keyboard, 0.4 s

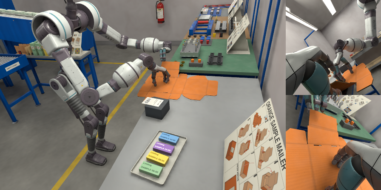R 55 742 1420, 1 100 0, 86 -1 50, 68, tips 21 14 153, 30 102 155, 6 102 154. L 103 680 1673, -10 63 -77, 15 78 61, 56, tips 21 -19 153, 30 -96 154, 5 -96 154. Base. Camera 1565, -5 51 86, 99 10 0

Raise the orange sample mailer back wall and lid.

R> x1 index -1 0 0 L> r2 w6 i1 j1 x1
